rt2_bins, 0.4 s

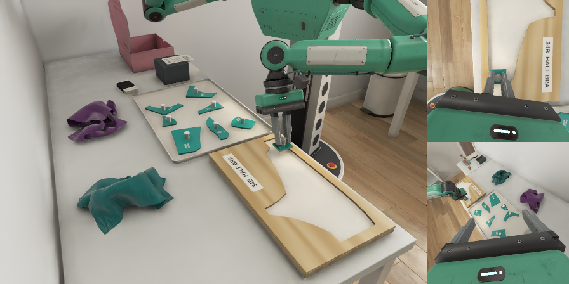R 501 -207 382, 60 49 -64, 59 -81 -7, 110. L 616 294 55, 20 33 -92, 84 -54 -1, 15. Base. Camera 1219 616 501, -60 -57 -56, -67 74 -3

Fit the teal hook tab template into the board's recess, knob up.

0 128 128 128 128 128 128 0 130 129 122 128 126 128 236 128 128 128
